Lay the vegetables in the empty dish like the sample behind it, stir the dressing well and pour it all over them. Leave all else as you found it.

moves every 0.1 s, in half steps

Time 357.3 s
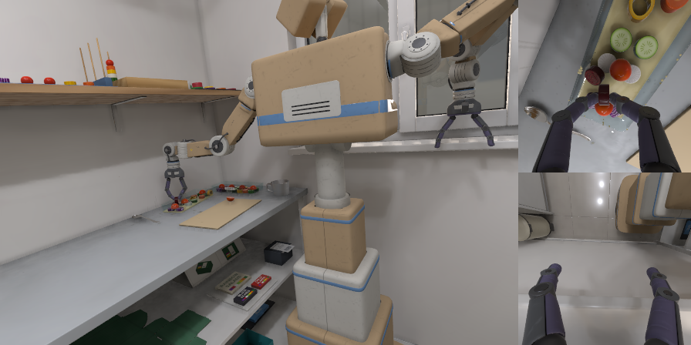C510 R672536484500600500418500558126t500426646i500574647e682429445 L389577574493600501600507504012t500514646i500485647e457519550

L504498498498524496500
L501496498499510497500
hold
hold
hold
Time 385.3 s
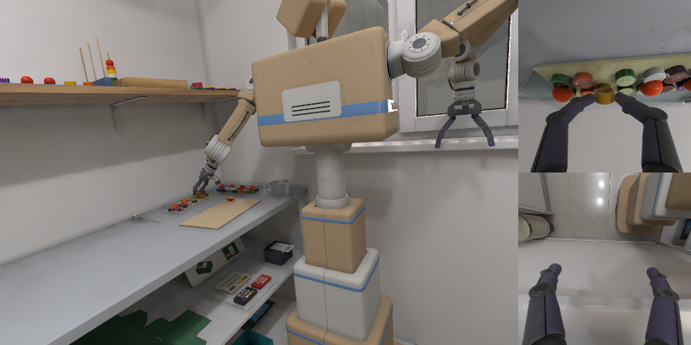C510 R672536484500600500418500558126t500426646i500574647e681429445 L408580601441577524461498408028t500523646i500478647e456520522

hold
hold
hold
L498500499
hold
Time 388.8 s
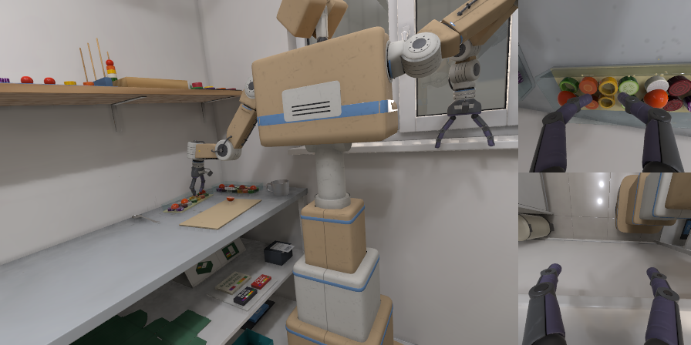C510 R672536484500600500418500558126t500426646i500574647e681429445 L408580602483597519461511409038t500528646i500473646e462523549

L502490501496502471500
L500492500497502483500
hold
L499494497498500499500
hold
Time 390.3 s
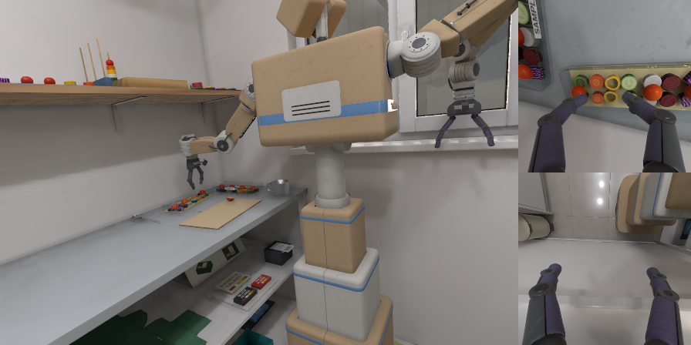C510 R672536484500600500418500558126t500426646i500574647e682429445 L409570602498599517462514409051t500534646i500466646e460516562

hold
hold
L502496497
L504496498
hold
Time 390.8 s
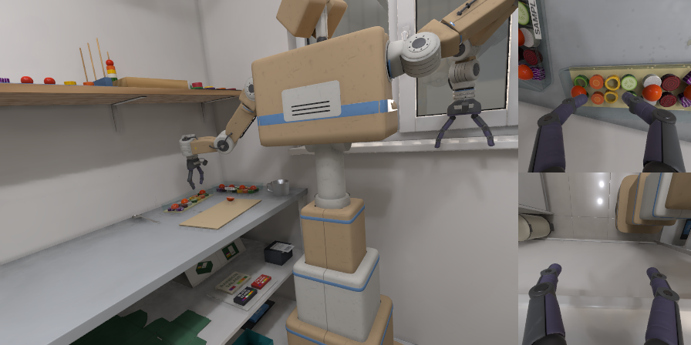C510 R672536484500600500418500558126t500426646i500574647e681429445 L409570602498599517462514409051t500534646i500466646e460516562

hold
hold
B497500500
B487500500
B472500500
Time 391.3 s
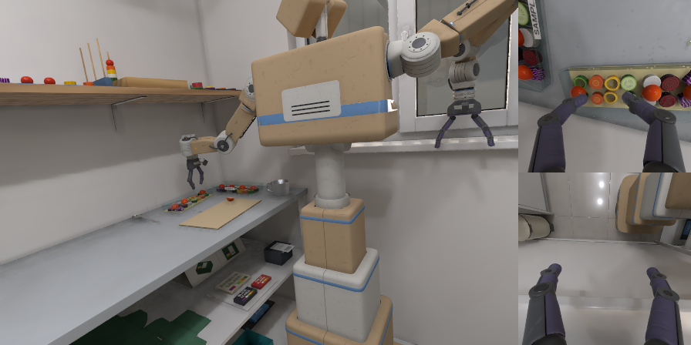C510 R672537483500600500418500558126t500426646i500574647e680429443 L409570602497599516462514409051t500534646i500466646e459516560

B458500500
B448500500
B440500500
B437501500
B438501500
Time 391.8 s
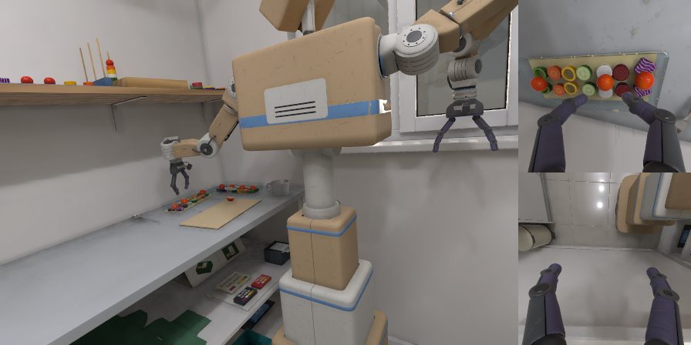C510 R655536460500600500418500558126t500426646i500574647e665429421 L393570579498599517462514409051t500534646i500466646e443516538

B444500500
B454500500
B465500500
B481500500
hold
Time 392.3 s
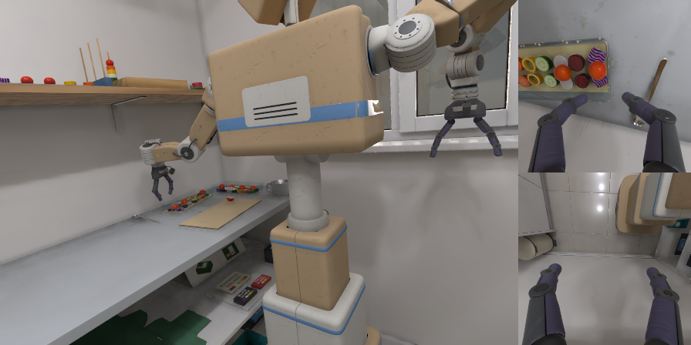C510 R642536442500600500418500558126t500426646i500574647e652429404 L380570561498599517462515409051t500534646i500466646e431516521

hold
hold
hold
hold
hold
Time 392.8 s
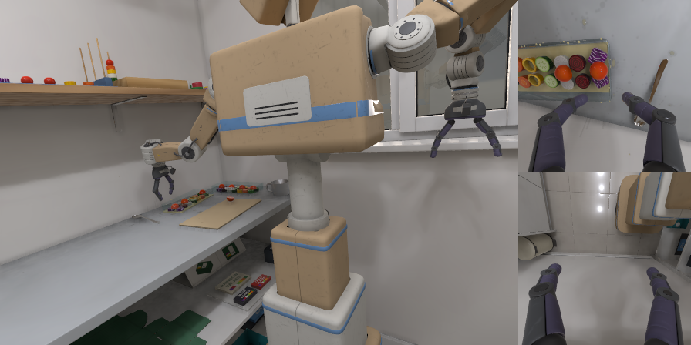C510 R643536443500600500418500558126t500426646i500574647e652429404 L380570561498599516462514409051t500534646i500466646e431516521

hold
hold
L528498502502510504500e535518517
L559500509505520506500e575534535
L598504517509534511500e621546550
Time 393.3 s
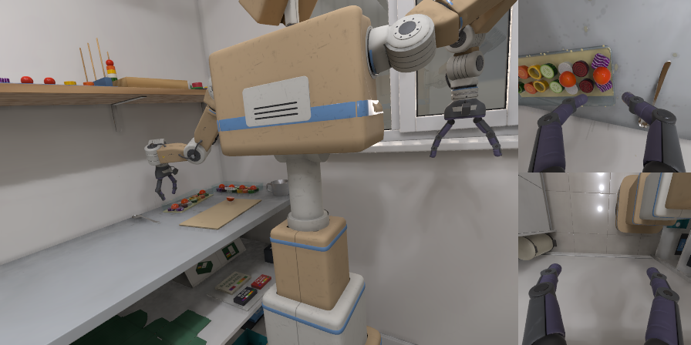C510 R643536443500600500418500558126t500426646i500574647e652429404 L386570563497598519455515412052t500535646i500466646e438520525

L625504523510544514500e647544544
L640504526510548517500e658538524
L642504527510548517500e653532494
L638506525512548518500e639530467
L637506524511548520500e619528441
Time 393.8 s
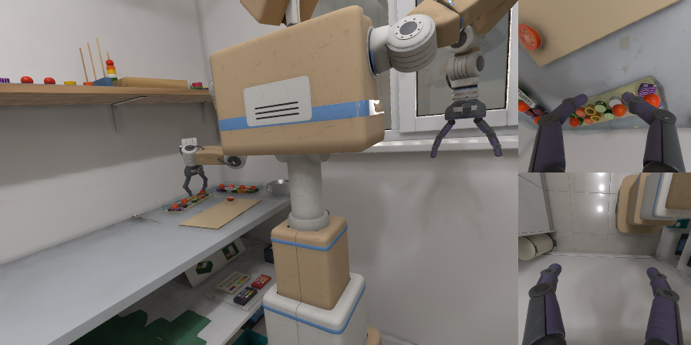C510 R643536443500600500418500558126t500426646i500574647e652429404 L420572570492595530422512438052t500535646i500466646e476529527

L637504527510548521500e591530414
L630504527510546521500e543534391
L607506521509536516500
L580508514506526509500
L540506506502514504500
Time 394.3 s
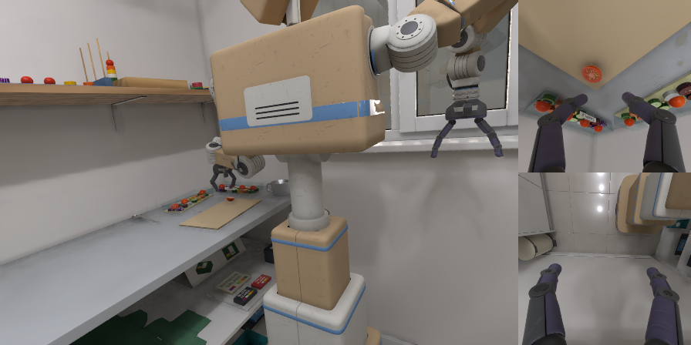C510 R644536443500600500418500558126t500426646i500574647e652429404 L450572576487591540405500469052t500535646i500466646e486537505

L518506503502508501500
hold
hold
hold
hold
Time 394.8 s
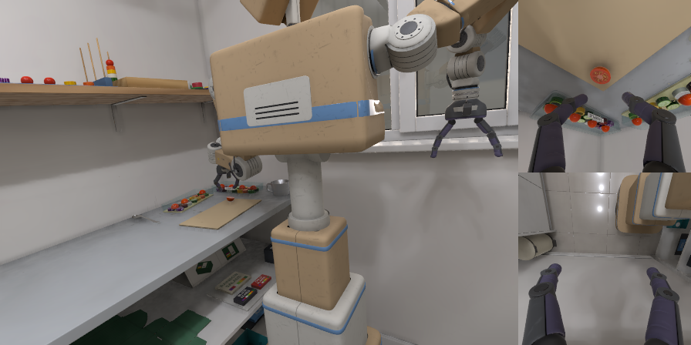C510 R643536443500600500418500558126t500426646i500574647e652429404 L452573577488591541404500473052t500535646i500466646e484537502

L497498498
Lt500499500i500501500
L497500498505502503500t500495499i500506499
L497502498510504507500t500499500i500501500
L496504495513508509500t500496499i500505499e360500410
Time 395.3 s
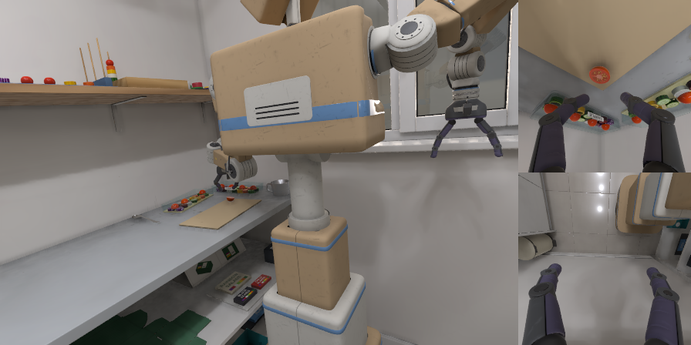C510 R644537443500600500418500558126t500426646i500574647e652429404 L452573577486589544404498474046t500532646i500469646e476538497

L500506493518510510500t500501500i500499500e299464397
L510512490519512508500
L517520483518514505500i500498501
L513520482517514507500
L508520481518514510500
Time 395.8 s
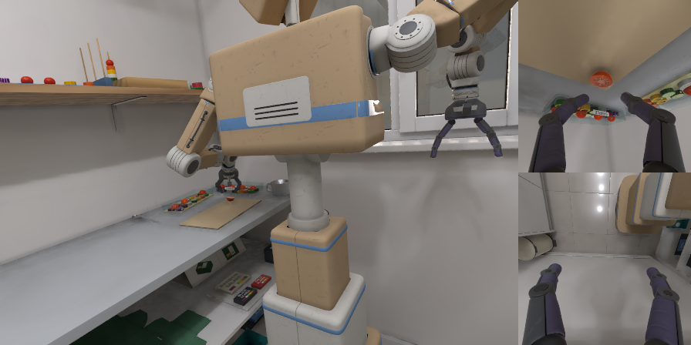C510 R643536443500600500418500558126t500426646i500574647e652429404 L454577575484581557402493482047t500532646i500468646e429522484

L504518481521512512500e463468515
L503516482523512513500
L501514484524512514500
L501510488521510512500
L501506491514506507500
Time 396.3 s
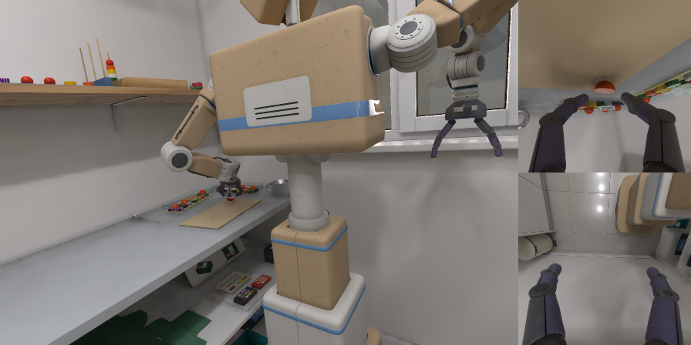C510 R643536443500600500418500558126t500426646i500574647e652429404 L455581571483567572402485491048t500532646i500468647e426519484

L501504496508504506500
hold
hold
hold
hold
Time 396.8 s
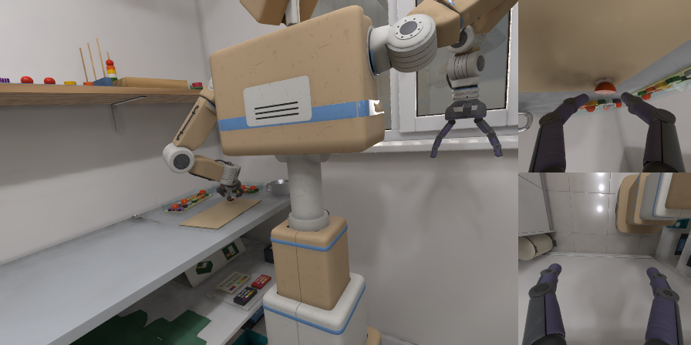C510 R643536443500600500418500558126t500426646i500574647e652429404 L456582571483564575402482493048t500532646i500468647e427520482

hold
L497498498
hold
hold
L496502502
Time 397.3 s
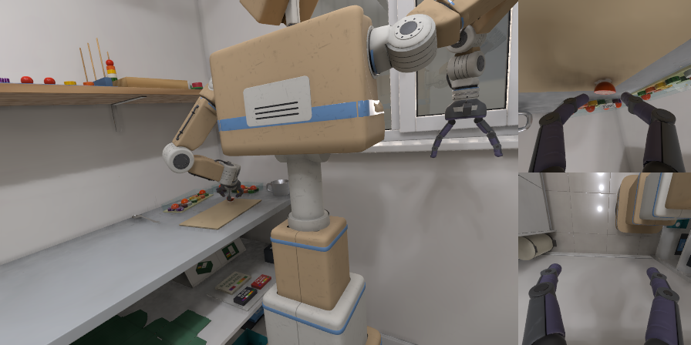C510 R643536443500600500418500558126t500426646i500574647e652429404 L455582571483564575402482493048t500532646i500468647e427520482

L495504507
L496504509
L496504509
L495508511
L494510513
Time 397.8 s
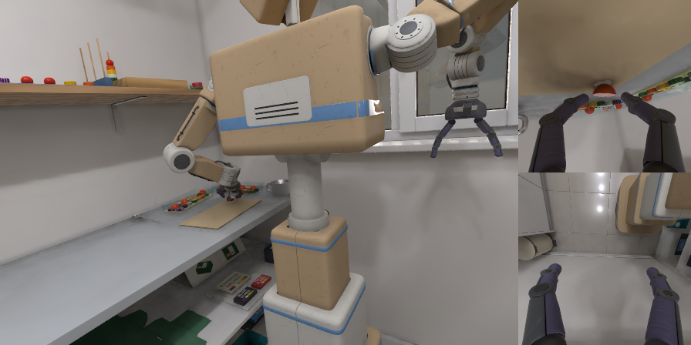C510 R643536443500600500418500558126t500426646i500574647e652429404 L455584574483564575402482493048t500532646i500468647e427520484

L495510511
L496506509
L497504508
L497504508
hold
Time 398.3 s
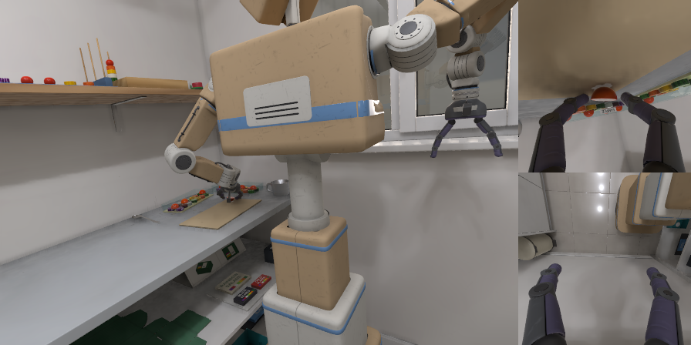C510 R643536443500600500418500558126t500426646i500574647e652429404 L454586576483564575402482492048t500532646i500468647e428521486

hold
hold
L499500497t500495500i500505500
L498500496
L499500497i500505500
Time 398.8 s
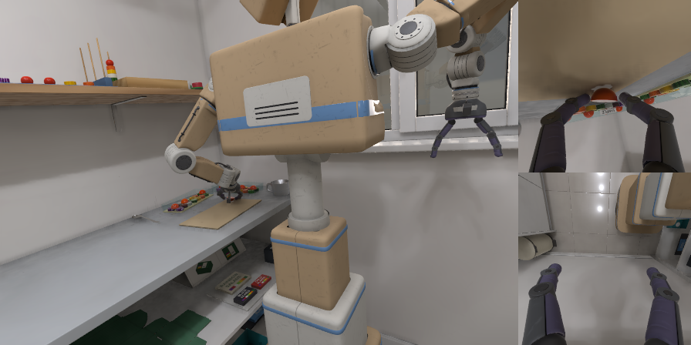C510 R643536443500600500418500558126t500426646i500574647e652429404 L454586576483564575402482493041t500529646i500471647e428521486

L499498497t500496500i500505500
Lt500496500i500505500
Lt500496500i500505500
L498496499t500498500i500504499
L498492499t500497499i500506498
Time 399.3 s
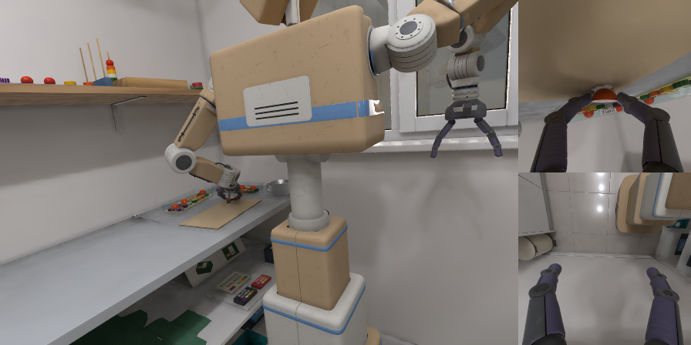C510 R643536443500600500418500558126t500426646i500574647e652429404 L454586576483564575402482493034t500526646i500475647e428521486

L498486499t500496499i500508498
L498480499501498498500t500495499
L498476499503492492500i500506499
L498476499504486483500
L499480497505482479500
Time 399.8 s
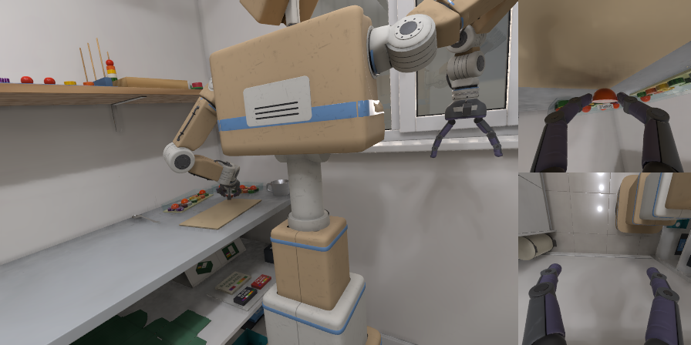C510 R643536443500600500418500558126t500426646i500574647e652429404 L454582576483564575402488487032t500525646i500476647e427520485

L499486497507480476500
L498488499509476472500
L498488499512474469500
L500488500512470465500
L501490498514466459500
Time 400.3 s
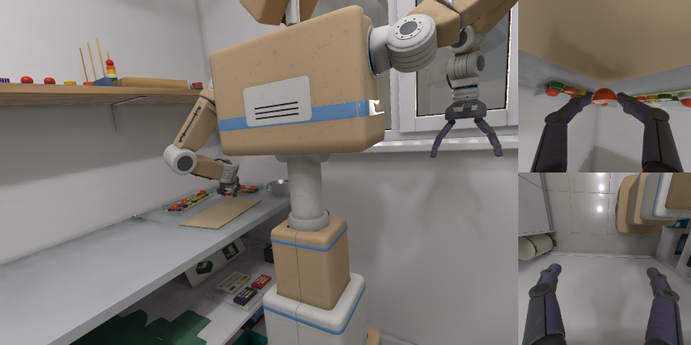C510 R643536443500600500418500558126t500426646i500574647e652429404 L454579576482563576407515466032t500525646i500476647e430522481

L501492498516460453500
L499494497519456448500
L498494499524452441500
L499494497524450437500
L499496497527448429500
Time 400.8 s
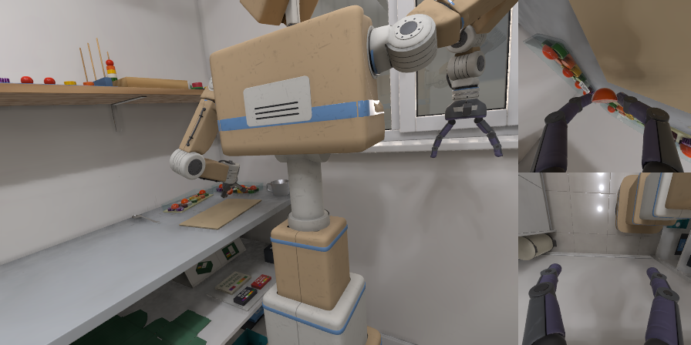C510 R643536443500600500418500558126t500426646i500574647e652429404 L454578576481558579446562442032t500525646i500476647e438526473

L499496497531448427500e534510472
L499498497533448423500
L497498498532450422500
L499500497533452421500
L499500497535454422500
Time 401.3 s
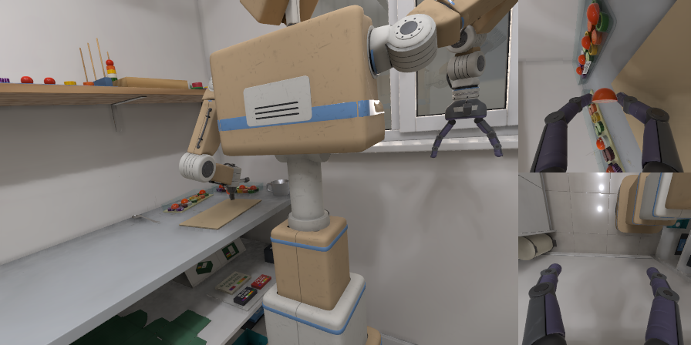C510 R643536443500600500418500558126t500426646i500574647e652429404 L454577576479548585525587457032t500525646i500476647e448528467

L498502496535458422500
L499504497533462423500
L498504499532466430500
L498504499530470436500
L499506497528476442500
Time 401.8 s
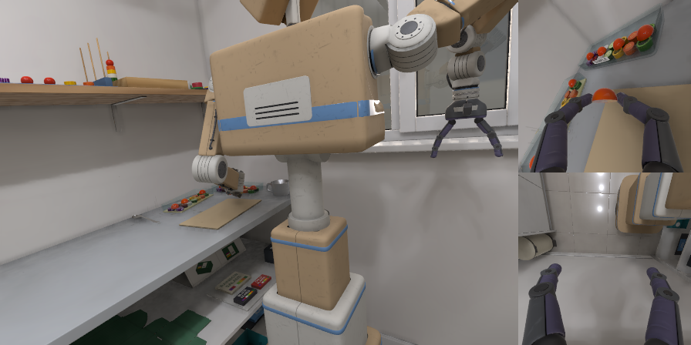C510 R644536443500600500418500558126t500426646i500574647e652429404 L454578576477536591582557498032t500525646i500476647e458530463

L499506497525480447500
L497508498521482452500
L498508499520484458500
L498510499517488465500
L497510498514490469500
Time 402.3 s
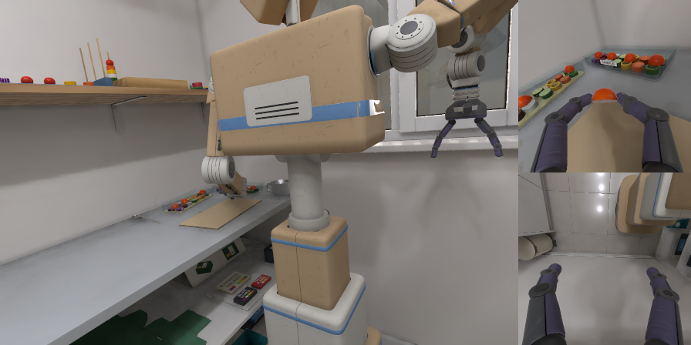C510 R644536443500600500418500558126t500426646i500574647e652429404 L455580576476528593597518519032t500525646i500476647e464532463

L497510501513492475500
L498510499510494478500
L498508499506496487500
L498504499502498494500
L497500501501500498500
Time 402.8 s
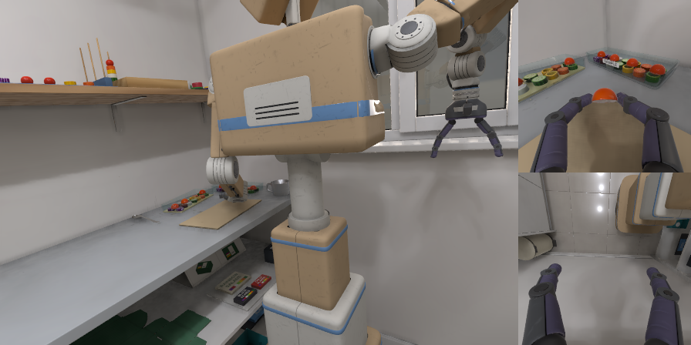C510 R644536443500600500418500558126t500426646i500574647e652429404 L455583576476524594597501525032t500525646i500476647e467533464

hold
hold
L498498499
hold
L498500499
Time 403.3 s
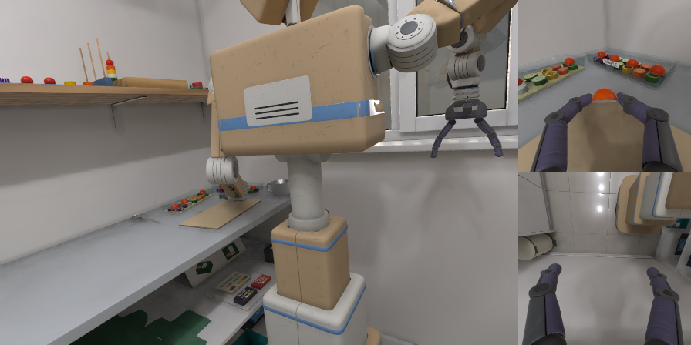C510 R644536443500600500418500558126t500426646i500574647e652429404 L454583576476524594597500524032t500525646i500476647e467533464

L498504499
L498506499
L497506501
L497504501
L498504499
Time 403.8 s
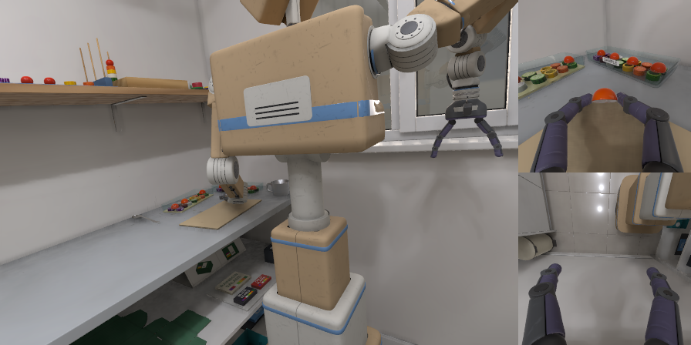C510 R644536443500600500418500558126t500426646i500574647e652429404 L454584576476524594597500524032t500525646i500476647e467533465

L498504499
L498504499
L497504501
L497504501
L498504499
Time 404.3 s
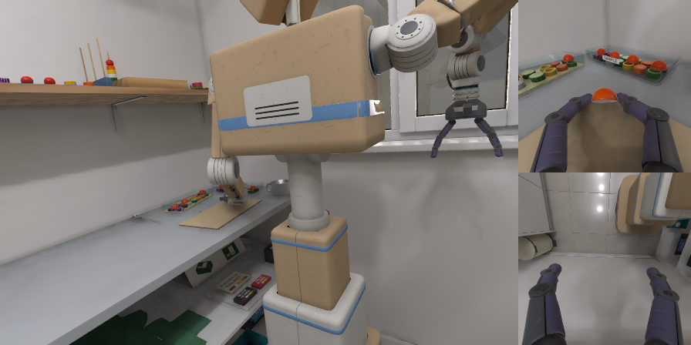C510 R644536443500600500418500558126t500426646i500574647e652429404 L454586576476524594597500524032t500525646i500476647e467533466

L497504498
hold
L497500501
hold
hold
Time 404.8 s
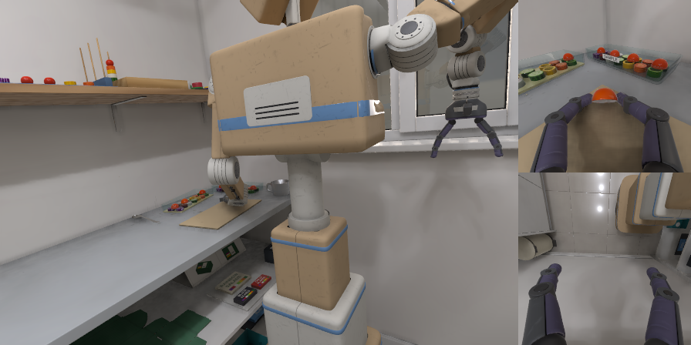C510 R644536443500600500418500558126t500426646i500574647e652429404 L454587576476524594597500524032t500525646i500476647e467534466

L498498499
hold
Lt500497499i500505499
L498500499t500499500i500502500
L499500497t500501500i500499500
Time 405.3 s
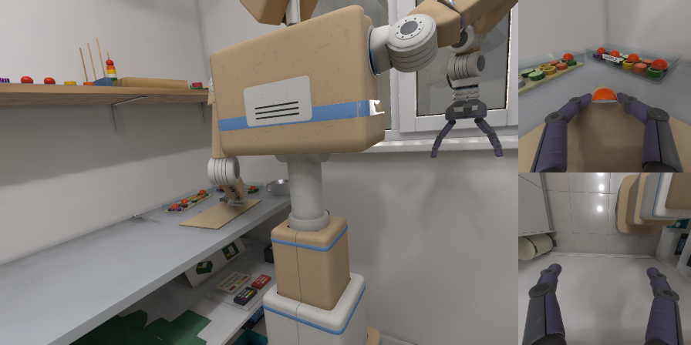C510 R644536443500600500418500558126t500426646i500574647e652429404 L454587576476524594597500524033t500525646i500476647e467534466

Lt500503500i500497500
Lt500505500i500495500
Lt500507500i500493500
L496498499498500499500t500505500
L497492498492500497500
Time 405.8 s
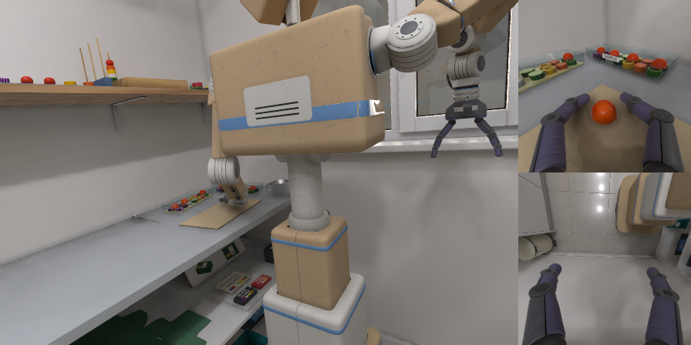C510 R644536443500600500418500558126t500426646i500574647e652429404 L455587575476525594597500524047t500532646i500469647e467533466

L497482498483500496500
L498478496471500492500i500500499e478488480
L497478498462500491500e473490486
L498482499459500489500e474496499
L499486502457500488500
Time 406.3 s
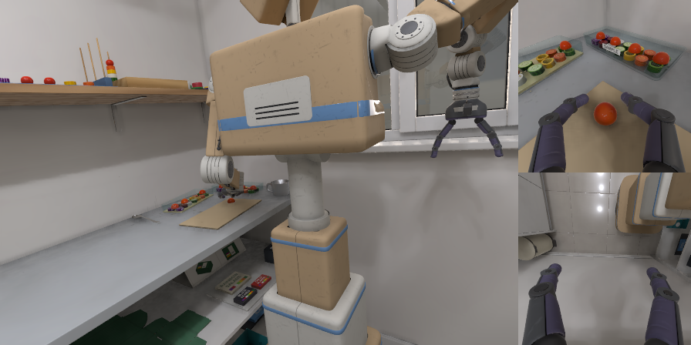C510 R643537443500600500418500558126t500426646i500574647e652429404 L454583575479549584597500524048t500533646i500468646e462531462

L497490501456500489500
L497490501456500489500
L500492500456500489500
L499492502457500488500
L496490502456500489500
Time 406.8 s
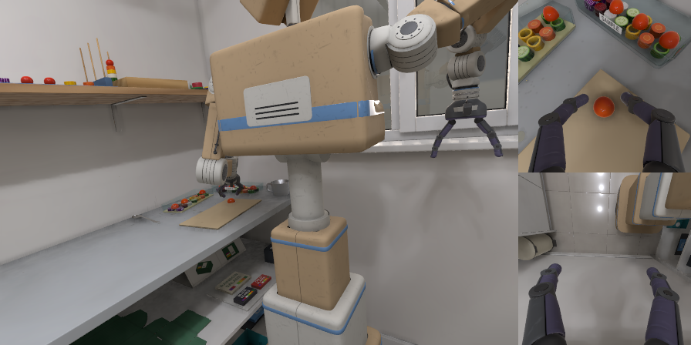C510 R643536443500600500418500558126t500426646i500574647e652429404 L455581575485579560597500524048t500533646i500468646e457534472

L492490502455500491500
L496494499455500491500
L502498497453500487500
L503496499453500487500
L502494501456500486500
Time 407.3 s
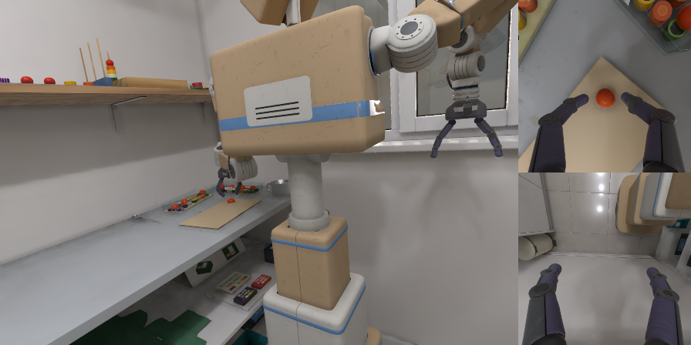C510 R644537443500600500418500558126t500426646i500574647e652429404 L454580575493597525597500524048t500533646i500468646e480538500

L500494500467500492500
L500494500477500494500
L501496498487500498500
L500498500494500498500
L498498499
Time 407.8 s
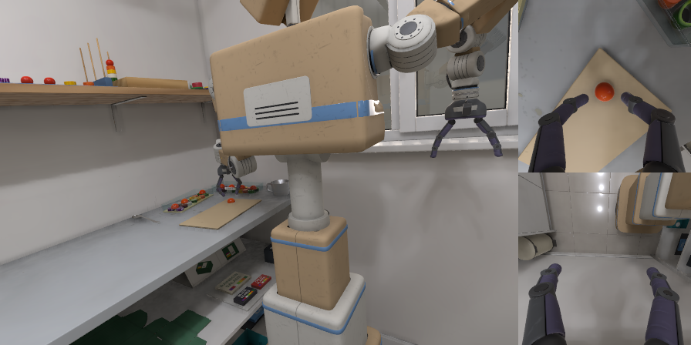C510 R643536443500600500418500558126t500426646i500574647e652429404 L455580574498600507597500524048t500533646i500468646e479536511

L498498499
hold
hold
L499502497500494500500t500498500i500503500
L499506494500486500500t500496499i500506499
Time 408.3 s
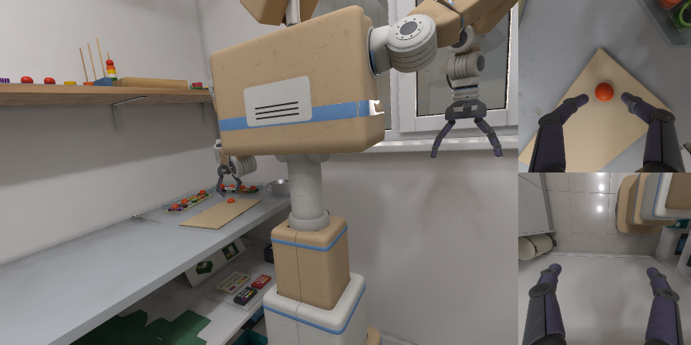C510 R643536443500600500418500558126t500426646i500574647e652429404 L455580574498600507597500525047t500532646i500468646e479536511

L498516492500480500500t500498500i500502500
L498524492500476500500t500496499i500505499
L499528494500484500500t500500501i500499501
L499528497
L498518499
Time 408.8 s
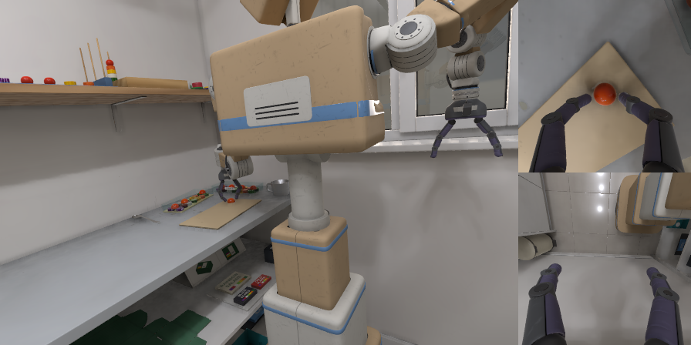C510 R643536443500600500418500558126t500426646i500574647e652429404 L455586573497600506592501539041t500530646i500472646e476537507

L498508499
hold
hold
Lt500500499
hold
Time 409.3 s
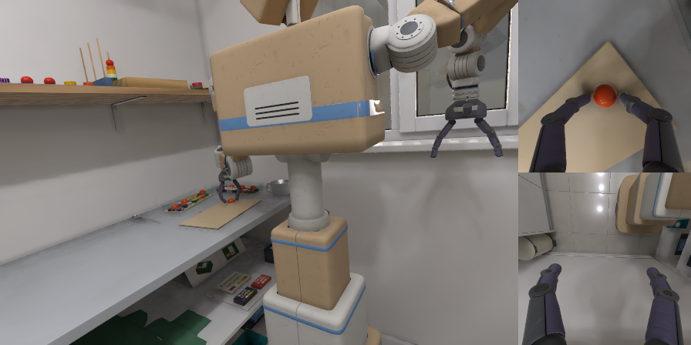C510 R643536443500600500418500558126t500426646i500574647e652429404 L455587573497600506592500539042t500530646i500471647e475537507

Lt500495500i500505500
Lt500496500
Lt500496500
Lt500495500i500505500
Li500505500
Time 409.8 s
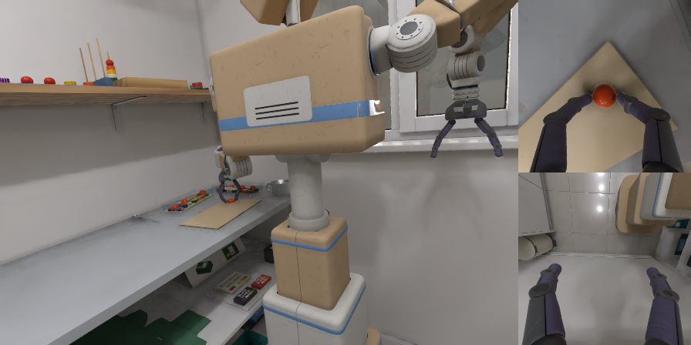C510 R643536443500600500418500558126t500426646i500574647e652429404 L455587573497600506592501539034t500525646i500474647e475537507

Lt500499500i500502500
Lt500498499i500506498
hold
Lt500496499i500507498
Li500506499
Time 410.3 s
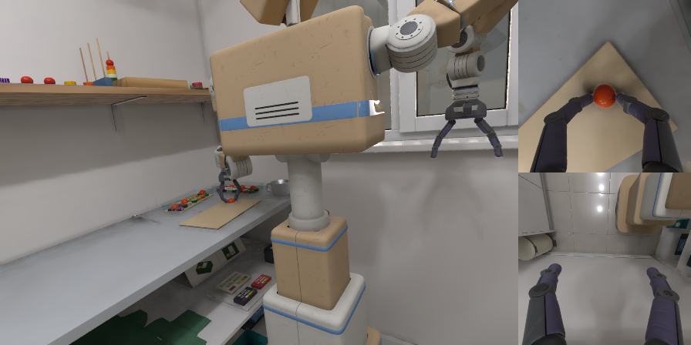C510 R643536443500600500418500558126t500426646i500574647e652429404 L455587573497600506592500539032t500524646i500476646e475537507

L499498497
L499496497
L498494499
L500488500
L497482501500498500500
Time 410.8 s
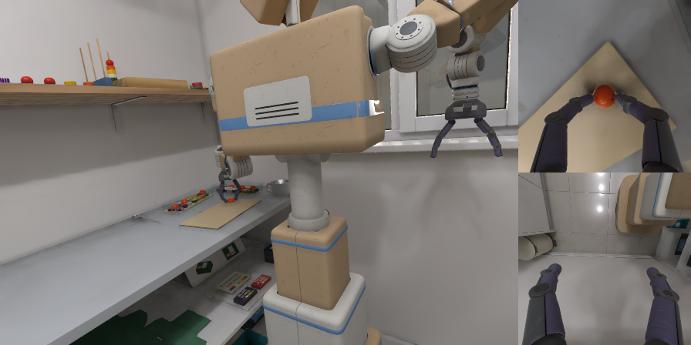C510 R643536443500600500418500558126t500426646i500574647e652429404 L455586573497600506592500539031t500524646i500476646e476537507

L491472503502498501500
L479462510504496501500
L466452518504494501500
L453448526503492502500
L434462535503492502500
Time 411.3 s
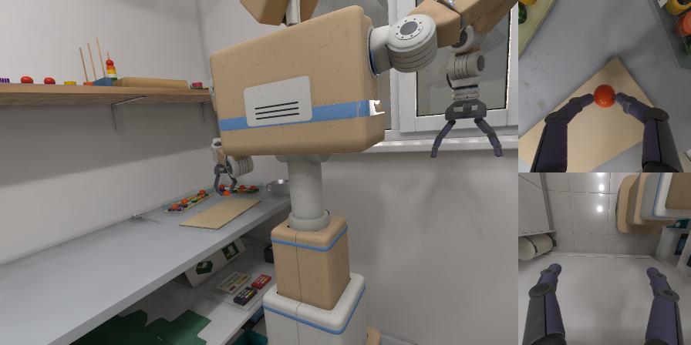C510 R643536443500600500418500558126t500426646i500574647e652429404 L448577577496600509590500543031t500524646i500476646e475536513

L422478543503492502500
L417488547503492502500
L414490547503490502500
L415492546503490502500
L418492545503490502500
